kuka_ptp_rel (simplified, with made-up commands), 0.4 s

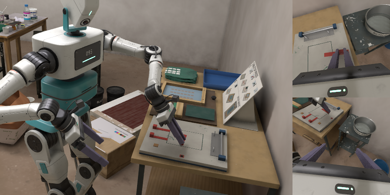R joints -21 69 29 120 -88 64 -23, 450 -342 994, 54 45 -71, 64 -77 0, 128. L joints 87 7 -102 74 -128 72 86, 646 20 914, 60 10 -79, 15 -99 -1, 19. Torso joints 379. Base. Camera 971 -1179 1719, -36 82 -45, 89 44 9

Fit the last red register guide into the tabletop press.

R: PTP_REL {A1 -0.04, A2 -0.08, A3 0.08, A4 -0.05, A5 0.05, A6 0.06, A7 -0.11}
L: PTP_REL {A1 -3.83, A2 -9.05, A3 -0.31, A4 -14.64, A5 -0.33, A6 -1.17, A7 0.15}
L: GRIP(0.0)
